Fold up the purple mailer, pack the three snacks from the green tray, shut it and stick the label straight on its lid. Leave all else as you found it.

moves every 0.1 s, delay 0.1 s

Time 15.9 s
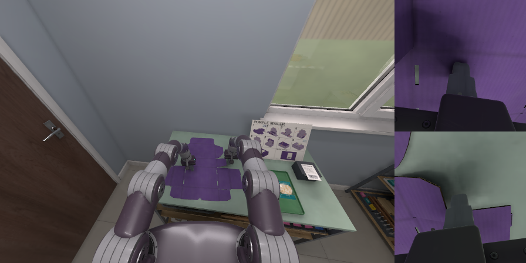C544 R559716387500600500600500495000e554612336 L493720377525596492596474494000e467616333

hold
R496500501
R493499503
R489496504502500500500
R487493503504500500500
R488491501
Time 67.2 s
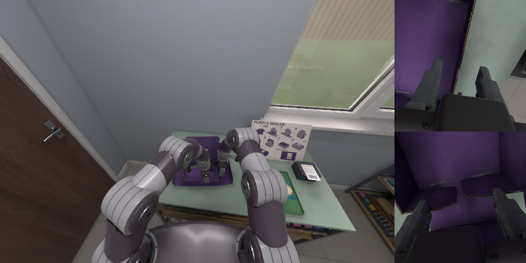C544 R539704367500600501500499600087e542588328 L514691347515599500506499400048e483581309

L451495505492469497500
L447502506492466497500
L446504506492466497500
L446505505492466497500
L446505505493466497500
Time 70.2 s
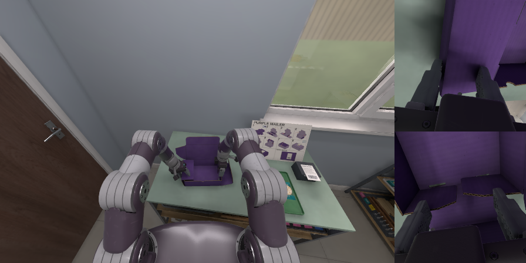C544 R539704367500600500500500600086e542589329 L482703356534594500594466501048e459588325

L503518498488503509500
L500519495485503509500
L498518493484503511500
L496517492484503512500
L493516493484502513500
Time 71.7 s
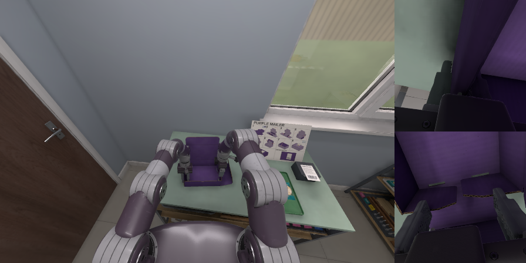C544 R539705367500600501500499600086e542590328 L481718353501592460600500501018e470611334

L497500500
R500507496 L496500500
L495501500
L496503499
L497505499
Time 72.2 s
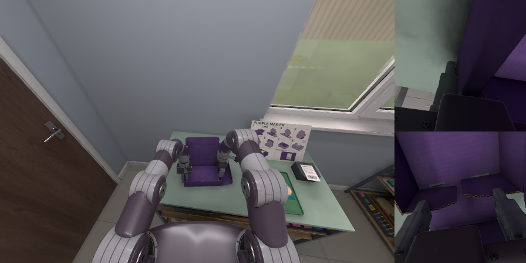C544 R539705367500600501500499600086e541590328 L480718353501592460600500501015e469611334

L497508499
L497511499
L497512498
L498513498
L498515497
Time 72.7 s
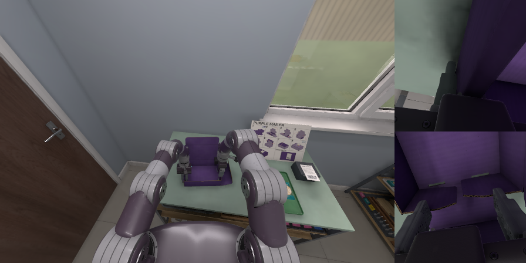C544 R539705368500600501500499600086e541590329 L479719354500593463600500500014e469612335

L498515496
L498515495
hold
L498512494
hold
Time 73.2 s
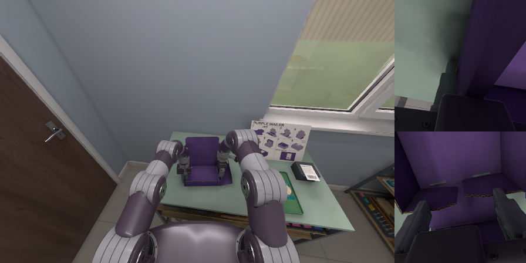C543 R539705368500600500500500600087e542590330 L479721356500594466600500500014e470612335

hold
R501484495500505500462 L498507494
R504462492500511500500 L498503494
R510454492500519502500 L498502493
R515460490498526504500
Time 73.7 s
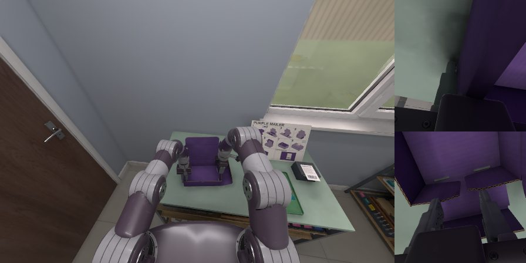C544 R540697365500600500508500600048e542583325 L479721354500594466600500500014e469611334

R521475491496531505500
R524491492495534507500
R525500493495534508500
R525503493496534507500
R525505494496534507500
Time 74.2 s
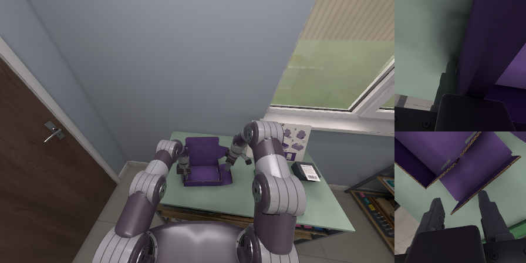C544 R551686361488599497560510579048e553574320 L479720354500594465600500500014e469611334

R525505494496534507500 L498504494
R525505495496534507500
R524506495496534509500
R522513495496531513500
R517522496497526518500
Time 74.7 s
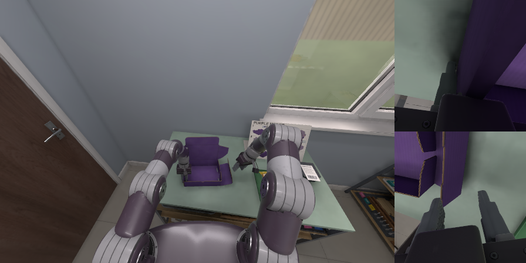C544 R565690358473596502593526525048e568577319 L479721354500594465600500500014e469611334

R506534498500517525500
R496541499504508528500
R489533500505503522500
R486520500504501513500
R484514499503501509500
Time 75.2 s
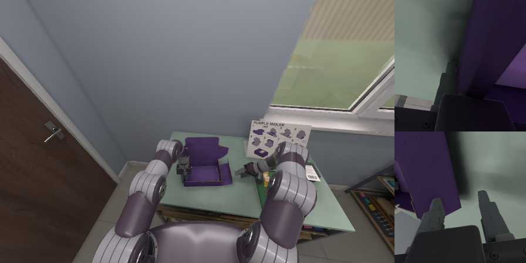C544 R567706357437577513577563500048e585602320 L479721354500594465600500500014e468611334

R484513499502501508500
R482510500502501507500
R475505499501501506500
R473497499501500504500
R476487499
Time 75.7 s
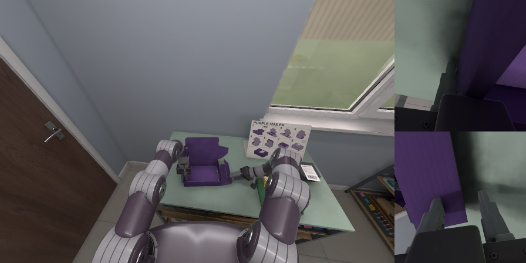C544 R557712358427566517567574500048e585611323 L479721354500594465600500500014e469611334

R479481499500500500500
R480481499499500497500
R481485500498498492500
R481491500497496487500
R481495500496496483500
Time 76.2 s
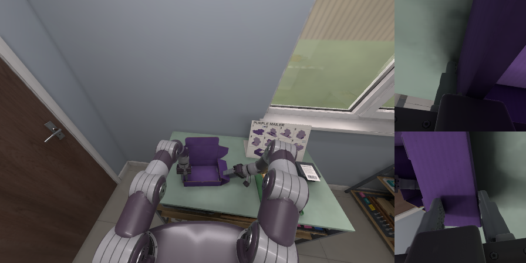C544 R547705357429568516569572500048e577600325 L479720354500594465600500500014e469612334

R482496500495496481500
R483498499494496480500
R483499500494497479500
R485503500494498481500
R488508500494497484500
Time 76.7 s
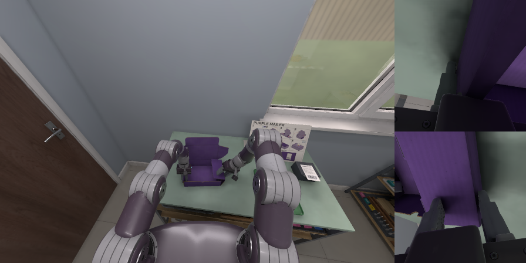C544 R538703357458591503591542500048e558587327 L479720354500593465600500500014e469612334

R491513499492497487500
R496517498488497490500
R500519496485497490500
R502519494484497488500
R504517492484498487500
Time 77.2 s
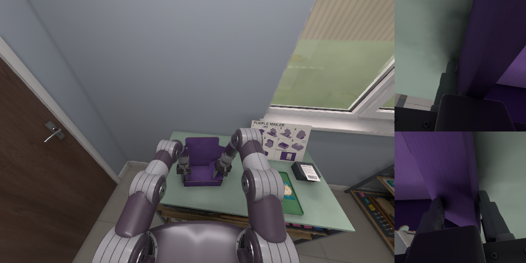C544 R535710356481597483598519500048e546593333 L479720354500594465600500500014e469611334

R508517491483499486500
R508513494487499488500
hold
hold
hold
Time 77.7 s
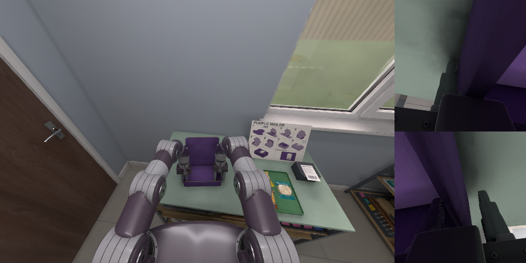C544 R537717354500592460600500501049e540608336 L479720354500594465600500500014e469611334

R502501499500500500462
R504502499
R505502499
hold
R504500499
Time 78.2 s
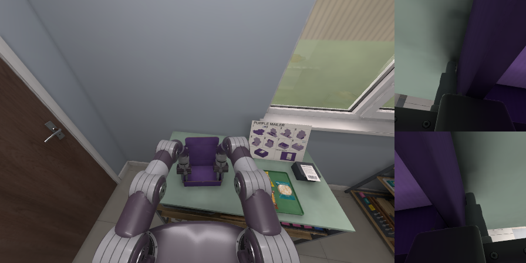C544 R538717354499592461600501501016e541608336 L480720354500593464600500500014e469611334

R505501499
R505503499
R504505499
R504507498
R504510498
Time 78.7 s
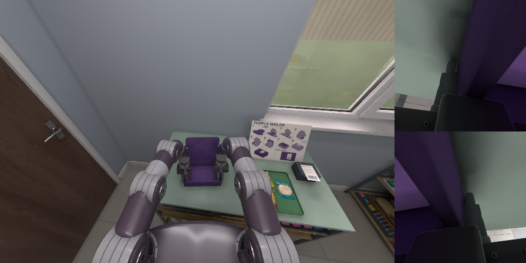C544 R539718354500592461600500501015e542609336 L480720354500593464600500500014e470612334

R504512498
R503512498499501499500
R503512498
R503513497
R503512497
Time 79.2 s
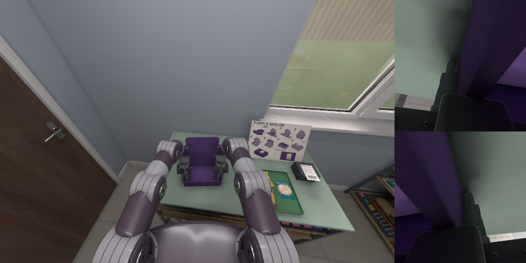C543 R539720355501593463600499501014e542611337 L480720355500593464600500500014e470613335

R503511496
hold
hold
hold
hold
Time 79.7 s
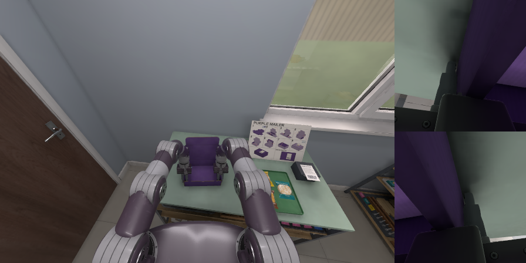C543 R539721356501594465600500502014e542610337 L480720355500593464600500500014e470612335

R503510495
R503511495
hold
R502511495
hold
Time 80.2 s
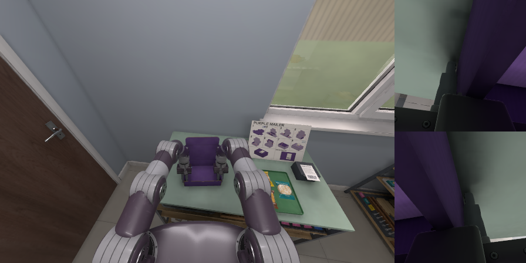C543 R539721356501594465600500502014e542611337 L480720355500593464600500500014e470612335

R503511495
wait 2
R502505497 L499502497
R502500498 L501500498
R506499494 L506500493
R512500487 L512501486
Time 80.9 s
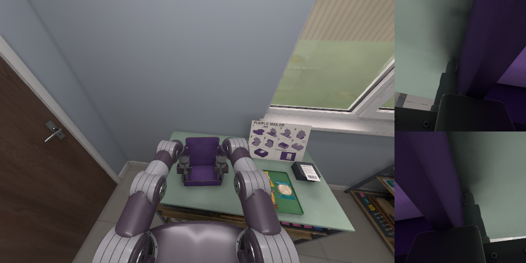C544 R539721355501593464600500502014e542610337 L480720354500593463600500500014e470612335

R520501476 L520502476
R526501469 L526501470
R528501467 L528501468
R528501469 L527501469
R522501475 L522502475
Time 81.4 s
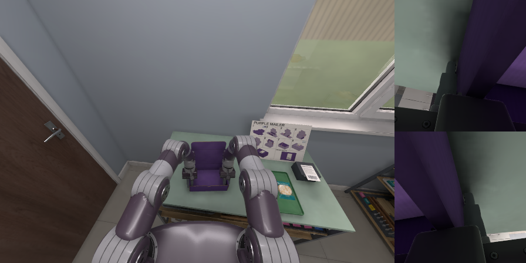C544 R550720345501593464600500502014e549604335 L491720344500593463600500501014e478608331

R515501482 L515502482
R508501488 L507502488
L502502493
hold
hold
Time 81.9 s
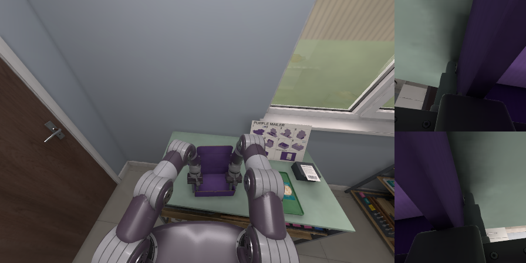C544 R557720338501593463600500502014e554602334 L498720337500593463600500501014e483606328

R500499496496501500540 L499499498497500499510
R500497496496501500540 L499493500498499499500
R500495497497500500540 L499480502503499500500
R499491498499500500522 L499466504510500500500
R499476500506500500500 L499458504516500500500
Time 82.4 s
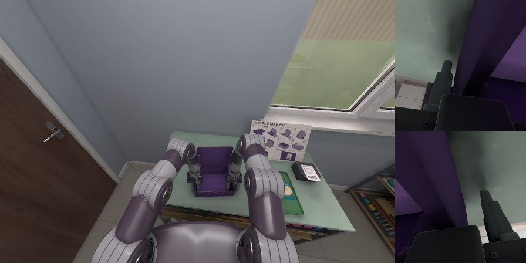C544 R557719337501592461600500502054e554601333 L497717337501593463600500502024e483601327

R499460503514500500500 L498454504519501501500
R500450505520500500500 L492451506520505500500
R504447503522500500500 L484451510519510499500
R521453493518500501500 L471456513515518498500
R539462482513500501500 L461461515511526497500
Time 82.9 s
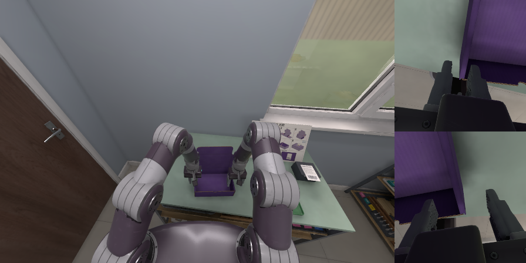C544 R557698339501599488600499502068e554575322 L494691341501600498600499494024e479571314

R553474474 L456465516508529498500
R561482468501500499500 L455466515507530498500
R565485465 L454466515507531498500
R560487467 L457469514507528499500
R537492478 L473481508505517500500
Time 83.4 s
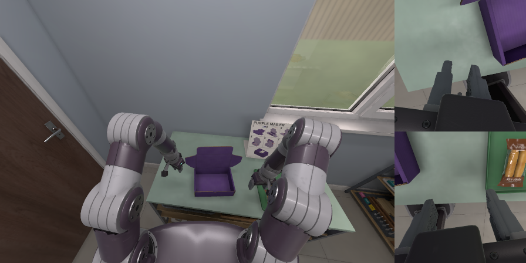C544 R582685327500600501600500502068e574561303 L474673349510599511586497448024e459556305

L490493503502507500500
R502500499
hold
hold
L499499498
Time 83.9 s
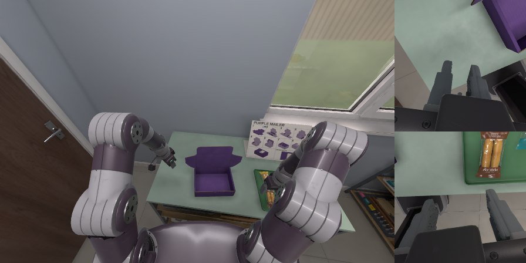C544 R595682320500600500600500502068e579560299 L465666353514598514572500431024e454554303

hold
R499499497 L498500499
hold
R500500499
hold
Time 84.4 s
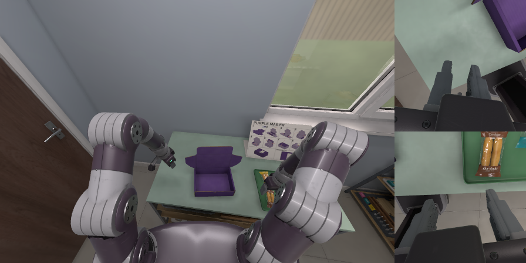C544 R595682320500600500600500502068e579560299 L464666353514598514572500431024e454554303

hold
B499496500
R499499499 B498484500
B495469500
B493457500
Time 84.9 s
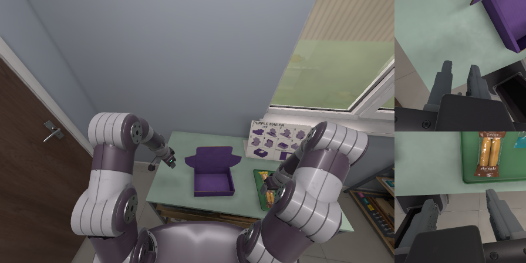C544 R596682319501600500600499502068e581560299 L465667353515598514572499431024e456554303

B492451500
B492449500
B493456500
B496470500
B498485500
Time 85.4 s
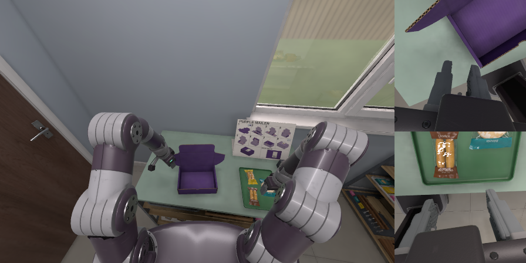C544 R594683320500600500600500502068e577560299 L463666353513598514572500431024e452554304

hold
hold
hold
hold
hold
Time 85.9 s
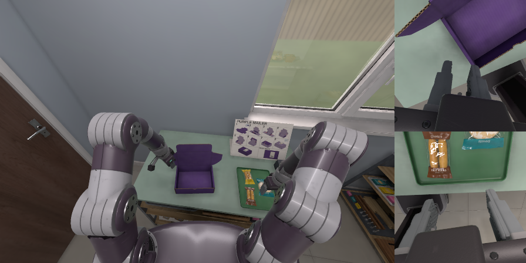C544 R596682320501600500600499502068e580560299 L465667353514598514573499431024e455554303

hold
hold
hold
hold
R488521509500506500500 L491498520505514500500
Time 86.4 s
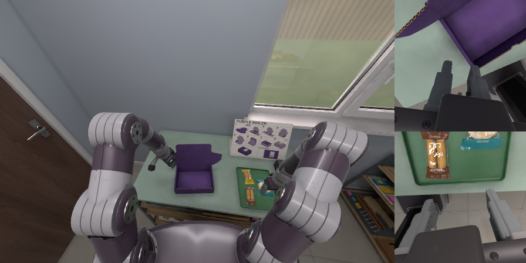C544 R595682320500600500600500502068e579560299 L464666353514598514572500431024e454554303

R477543519500511500500 L482496542510528500500
R472551525501513500500 L478496551512533500500
R474546523501512500500 L479497547511531500500
R483528512501508500500 L486497528508520500500
R494508502 L495497508
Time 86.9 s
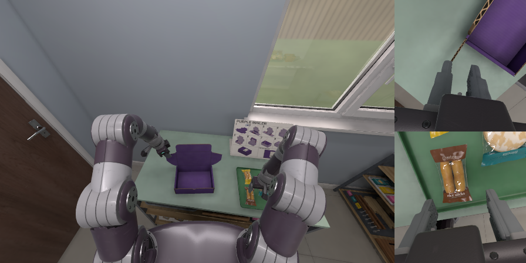C544 R585702328500600499599499484068e577577314 L457665372522595521536512407024e447561311

hold
R500499498
hold
hold
R499499501 L499501500
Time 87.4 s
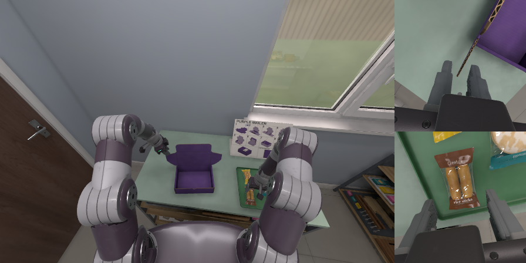C544 R584704330500600500598500482068e577579316 L455664375524595522530515406024e446562312

R499499501 L500500501
hold
hold
L500500499
R500499500
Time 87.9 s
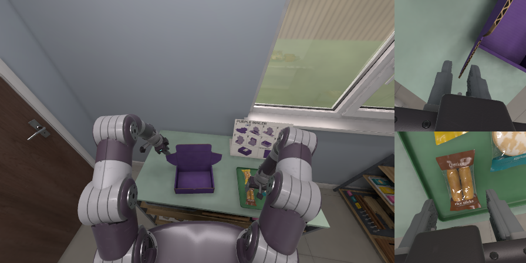C544 R584705330500600500598500482068e577579316 L456665375524595522530515406024e446563312

R500501500 Le501505498
R499513498500501500500
R499526497500502500500
R500529498
R500526499
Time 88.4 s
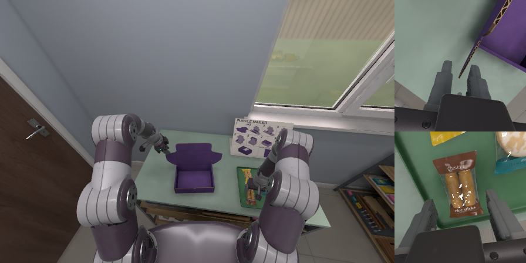C544 R584709330500600500598500480068e578582318 L456663375524595523530515406024e446562311

R500518499
R500510499
R500506499
R499506499
R499504499
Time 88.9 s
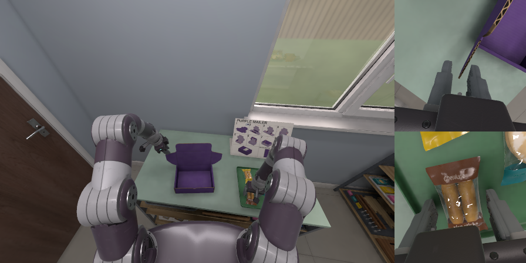C544 R584719330500600500598500480068e579591320 L456663375524595522530515406024e446562311

hold
hold
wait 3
R500498498
hold
hold
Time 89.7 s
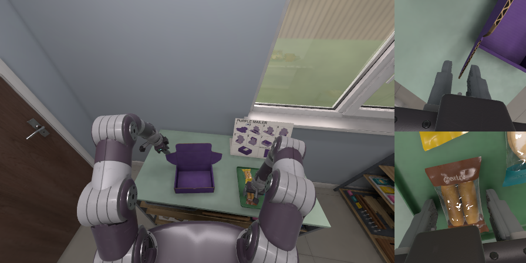C544 R584719329500600500598500480068e579592320 L456663375524595522530515406024e446562311

hold
R500499499500500500467
hold
hold
hold
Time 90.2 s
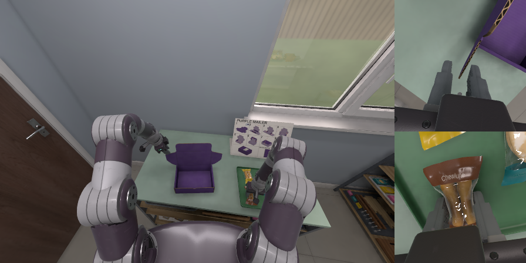C544 R584719329500600500598500480037e579592320 L456663375524595522530515406024e446562311

hold
hold
R499498499
R499483499
R499464500
R494454503
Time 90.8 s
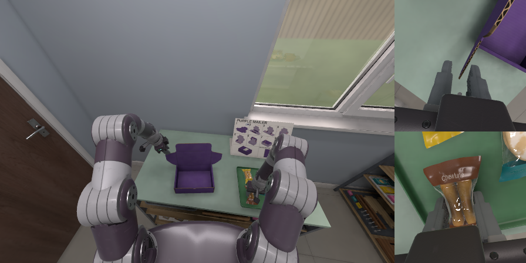C544 R584714329500600500598500480037e578590319 L456663375524595522530515406024e446562311

R487453508500498500500
R470462521500496500500 L499499499
R453473533500494501500
R444480539499492501500
R440483539499492501500
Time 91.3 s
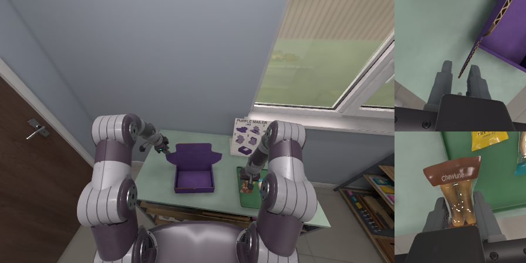C544 R569695340501600500599499487036e565572317 L456663375524595522530515406024e446562312

R435487531500494501500
R431491521501495501500
R428495512501496501500
R426497506501497501500
R425498503
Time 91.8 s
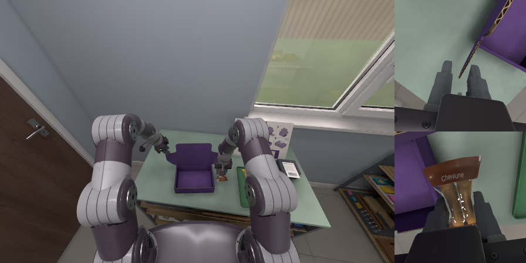C544 R533690353502600500600498497036e540571319 L456663375524595522530515406024e447562311

R425499501500498502500
R426500501500497502500
R429501501
R439511501500498502500
R454524501
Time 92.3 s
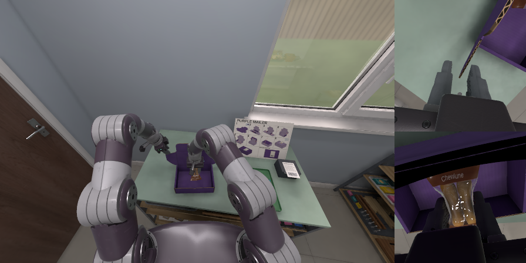C544 R495691355501600500600499501036e516577317 L456663375524595522530515406024e447562311

R473535501
R490541501
R499543501501500501500
R501542500
R501530499
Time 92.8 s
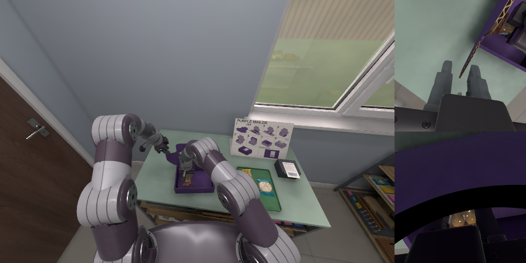C544 R485712355501600499600499501036e507595321 L456663375524595522530515406024e447562311

R500514499
R500507499
R501506499
R501503500
hold
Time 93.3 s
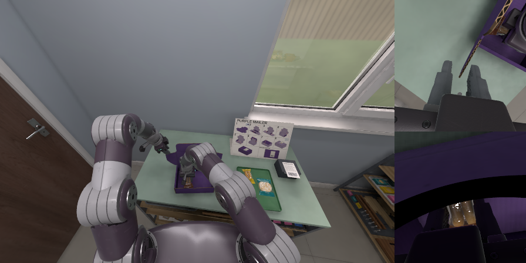C544 R485719355500600500600500502036e506604322 L456663375524595522530515406024e447562311

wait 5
R502500499
hold
R501499499
hold
hold
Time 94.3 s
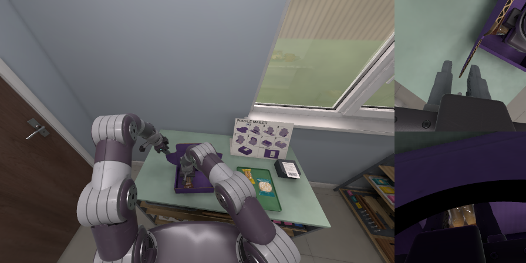C544 R485719355500600500600500501036e506604322 L456663375524595522530515406024e447562311

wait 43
R501499499500500500532
hold
hold
hold
hold
